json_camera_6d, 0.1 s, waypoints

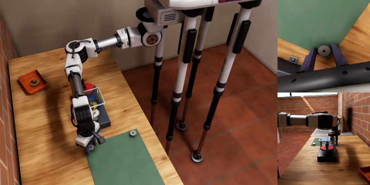R -209 238 1121, -1 69 72, -44 65 -62, 41. Base. Camera 1850, 1 -69 -73
{"arm": {"position": [-0.209, 0.238, 1.121], "rotation": [0.897, 0.325, -0.300, -0.442, 0.647, -0.621], "gripper": 0.041}, "base": [0.000, 0.000, 0.000]}

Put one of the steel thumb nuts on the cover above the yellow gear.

{"arm": {"position": [-0.210, 0.238, 1.122], "rotation": [0.896, 0.326, -0.302, -0.445, 0.645, -0.622], "gripper": 0.003}, "base": [0.000, 0.000, 0.000]}
